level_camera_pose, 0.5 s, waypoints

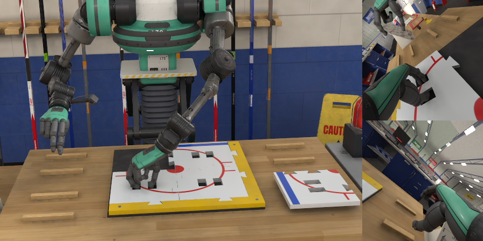R -370 633 1417, -4 86 -51, 10 -51 -86, 67, tips 15 6 124, 24 88 125, 6 88 125, -10 40 66, -21 39 59. L -125 759 1428, -4 100 -1, 100 4 7, 26, tips 15 -26 124, 24 -67 125, 6 -67 125, -10 -40 63, -22 -40 57. Base. Camera 785, -1 36 93, 100 2 0
R408658604496586449510449414067t500500500i500500500m500500500r500500500l500500500 L469690607496600499600504507026t500500500i500500500m500500500r500500500l500500500 B500500500

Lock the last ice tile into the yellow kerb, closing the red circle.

R408658604496586449510449414068r500500499 L470684606497600499600503507026m500499500r500500503l501500502
